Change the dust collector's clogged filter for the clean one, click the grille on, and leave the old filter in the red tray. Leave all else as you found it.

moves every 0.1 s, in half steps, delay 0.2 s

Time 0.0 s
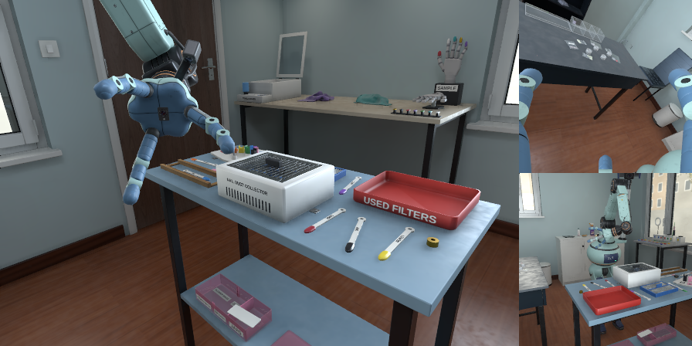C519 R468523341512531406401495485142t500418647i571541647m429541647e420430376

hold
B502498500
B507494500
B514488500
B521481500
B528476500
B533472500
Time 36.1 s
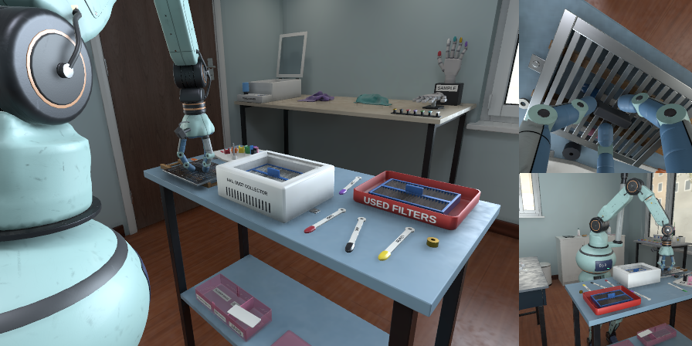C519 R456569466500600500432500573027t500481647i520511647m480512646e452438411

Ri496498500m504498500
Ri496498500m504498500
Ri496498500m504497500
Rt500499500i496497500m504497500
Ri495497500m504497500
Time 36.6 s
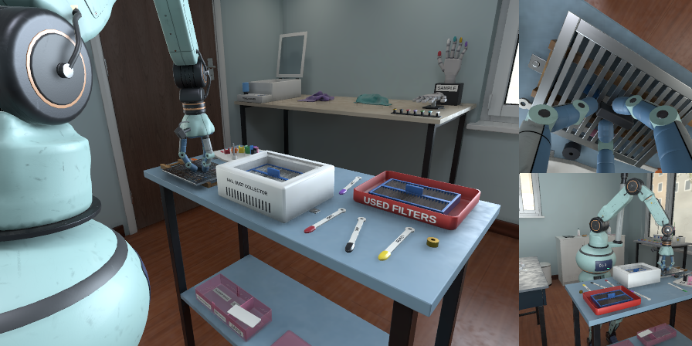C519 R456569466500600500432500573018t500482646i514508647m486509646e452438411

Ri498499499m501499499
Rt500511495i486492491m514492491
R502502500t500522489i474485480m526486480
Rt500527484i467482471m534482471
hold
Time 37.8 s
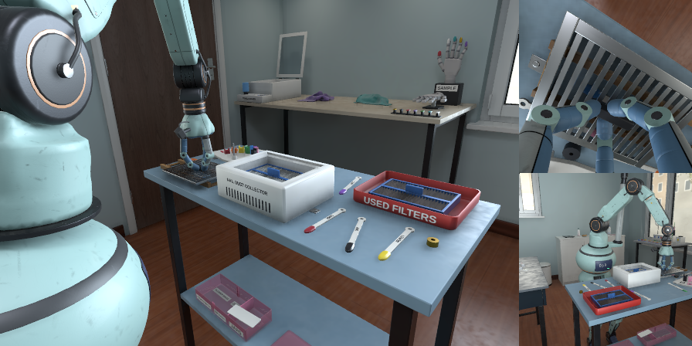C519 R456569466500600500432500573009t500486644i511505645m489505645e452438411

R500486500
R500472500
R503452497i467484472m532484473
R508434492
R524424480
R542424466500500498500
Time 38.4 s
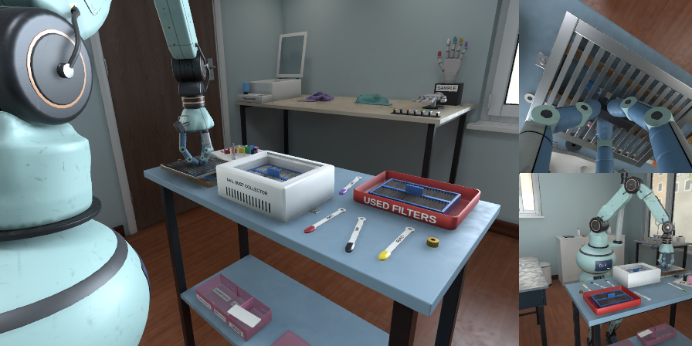C519 R457561466500600501432500573009t500486644i511505645m489505645e452432406

R561440452502500498500
R573458443
R578476438502500498500
R578488436
R582496435502500498500
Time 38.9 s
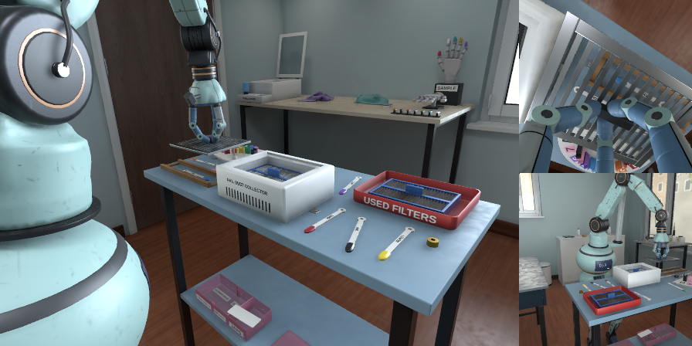C519 R471546454501600502432499573009t500486644i511505645m489505645e456422391

R582498435501500496500
R582500435
R580500435
R577500440502500498500
R569504444t500522486i467485472m533484473
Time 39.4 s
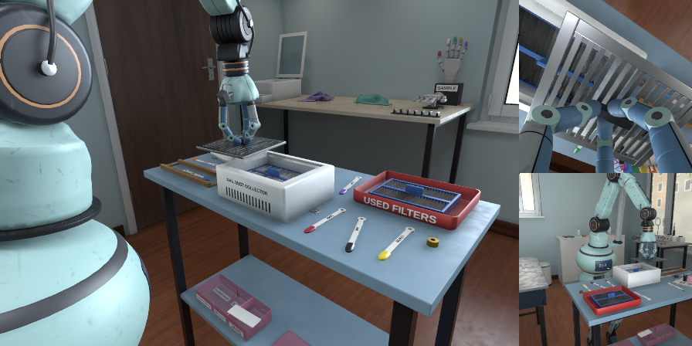C519 R493545436503600504432500573009t500486644i511505645m489505645e462418381

R559508452
R546514465500502498500
R526518480
R510518492500500498500
R502512500
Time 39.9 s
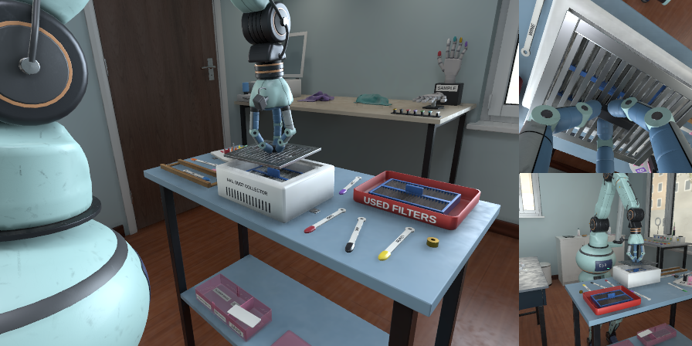C519 R509547424504600505432500574009t500487644i510506645m489506645e467419378

R498504500
Ri466485472m534485472
hold
R500500500
R500504500
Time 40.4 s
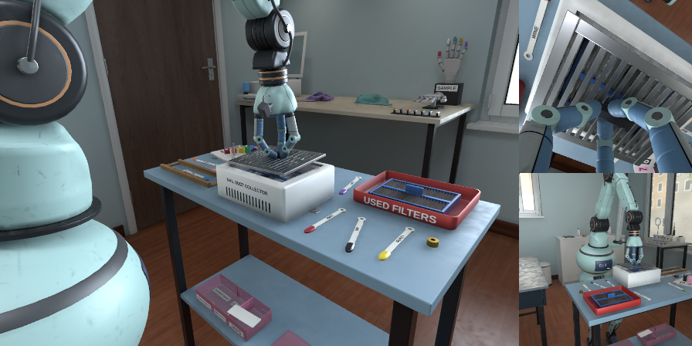C519 R510549423505600504432500573009t500487644i510506645m489506645e468420379

R500508500500498500500
R500510500
R498508500
R490504502
R486502501
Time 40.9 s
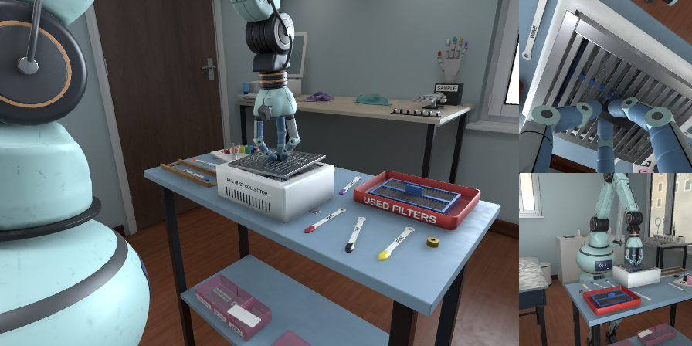C519 R510551423505600504431500573009t500487644i510506645m489506645e469421380

R490506500499500504500
R498510500498500509500
R500512500499500513500t500521487i466485471m535485471
R502512500500500510500
R502514500499500506500
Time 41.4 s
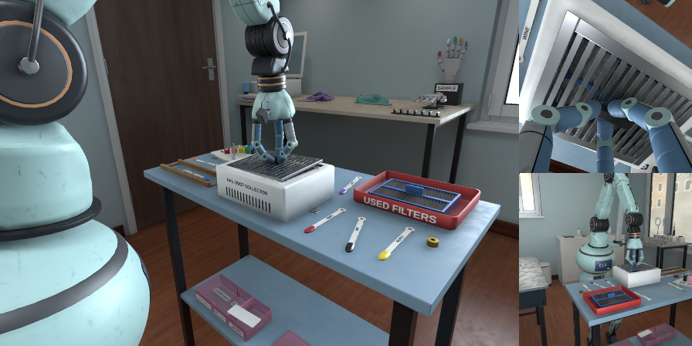C519 R508553423501600504432498573009t500486644i510506645m489506645e471422382

R500518500
R500522500i467486473m534486473
R500528500t500523486i469482473m532483473
R500528500
hold
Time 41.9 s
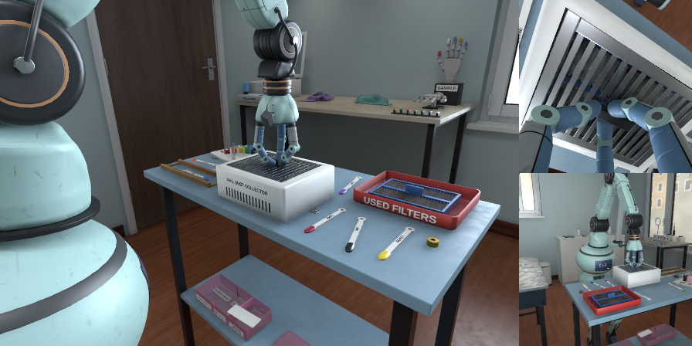C519 R509555423498600504432496573009t500486644i510506645m489505645e472424382

hold
R500516500
R500506500
R500500500
R500496500
hold
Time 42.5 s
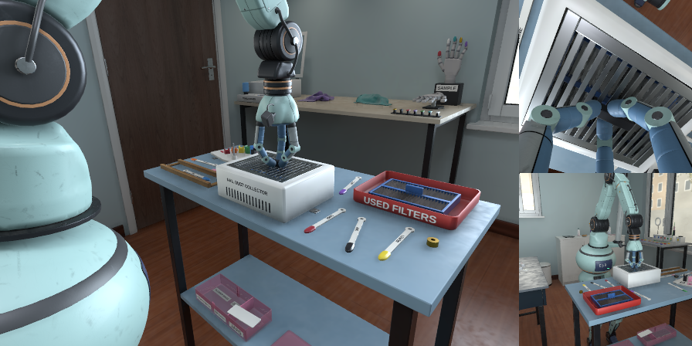C519 R509554423498600503432496573009t500486644i510505645m489505645e472424382

hold
R500500500t500517490i475486481m525486481
Rt500506497i491495495m509495495
Rt500499500i501500500m499500500
R500500500498500498500t500497500i503501500m498502500
R500498500495500497500t500495500i504502500m496502500
R500496500495500495500t500488501i511507500m489507500
R500496500i510507501m488508501
Rt500494502m492506501
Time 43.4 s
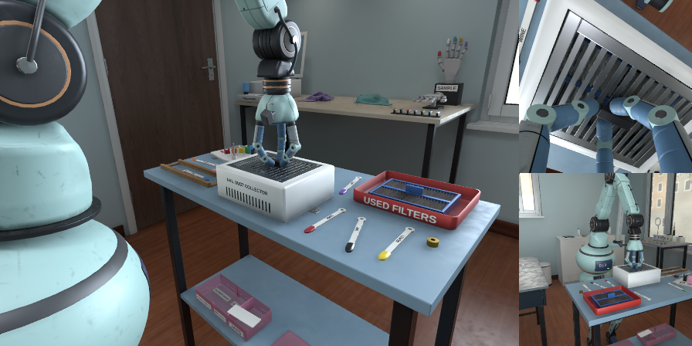C519 R509554423500600501432499573021t500480645i516508645m484508645e471423383

Rm497503501
Rt500500501
hold
hold
hold
R498502500
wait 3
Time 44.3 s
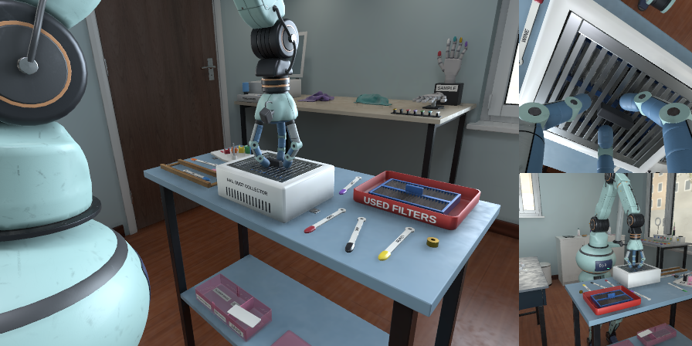C519 R509554423500600500432500573038t500473647i523513646m476514647e471423383

R500486500t500491500i507505500m493504500
R500470500
R500448498503500495500
R500432498510500492500
R495428495517500484500
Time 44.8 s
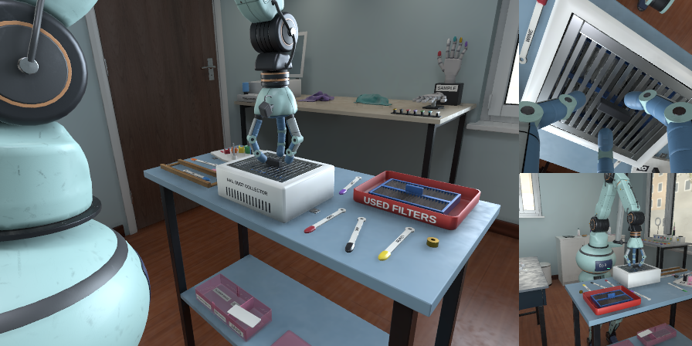C519 R509548423501600501432500573053t500465647i529517646m470517647e468420379

R492432492522500479500i501500500
R490436492525500476500
R490438490527500475500
R489442486526500478500
R488446484522500481500
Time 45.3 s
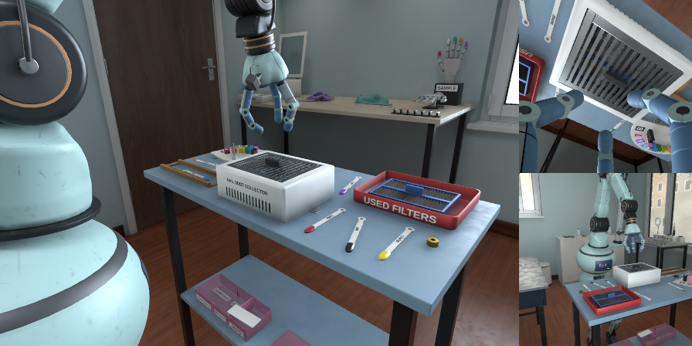C519 R507529422521595522431498573055t500464647i531518646m469518647e452409362

R489458488513500487500
R492472493507500492500
R497486497503500497500
hold
hold
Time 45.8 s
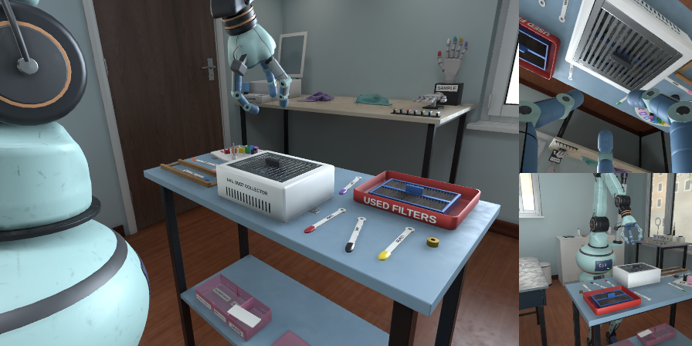C519 R505519420531589533431497572055t500464647i531518646m469518647e441405351

hold
hold
hold
hold
hold
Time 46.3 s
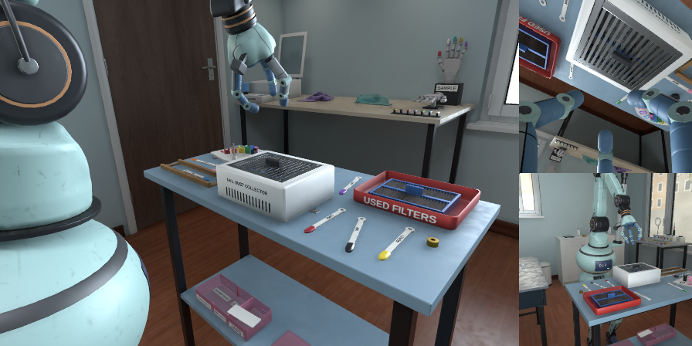C519 R505519419531589533431497572055t500464647i531518646m469518647e441405351

hold
hold
hold
hold
hold
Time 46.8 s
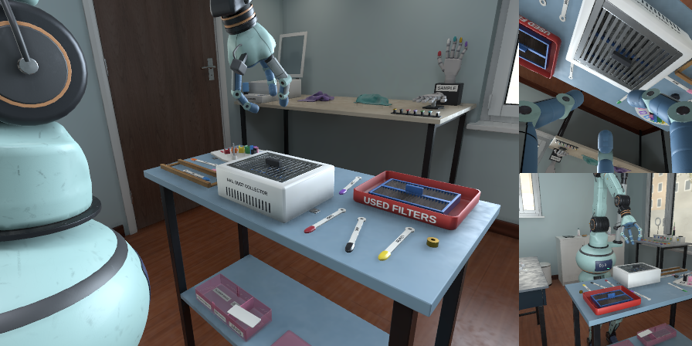C519 R505519419531589533431497572055t500464647i531518646m469518647e441405351

done
